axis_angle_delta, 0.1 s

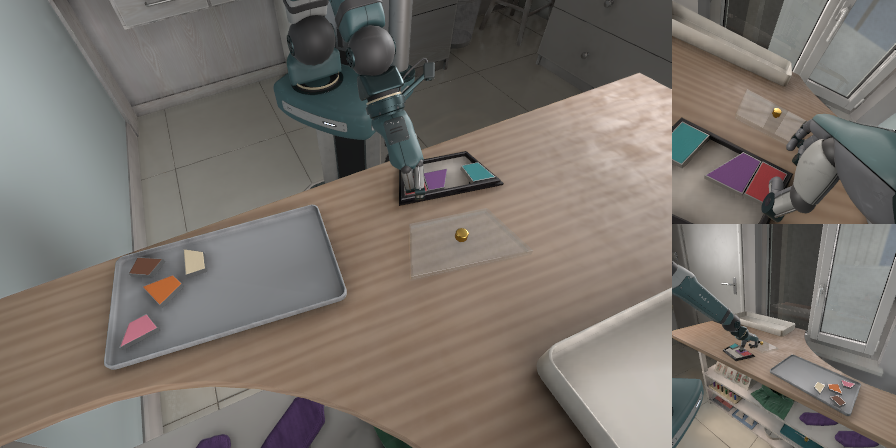R 290 409 38, -15 19 -97, 77 64 0, 28, tips 16 17 107, 16 77 108, 6 43 74. Base. Camera 735 601 530, -46 -42 -78, -58 81 -9

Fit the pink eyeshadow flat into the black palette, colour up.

position: 5.5 -2.4 1.4; rotation: 0.03 0.02 -1.00 7.3; gripper: 2.9; thumb: 0.0 0.0 0.0; index: 0.0 0.0 0.0; middle: 0.0 0.0 0.0
base: 0.0 0.0 0.0
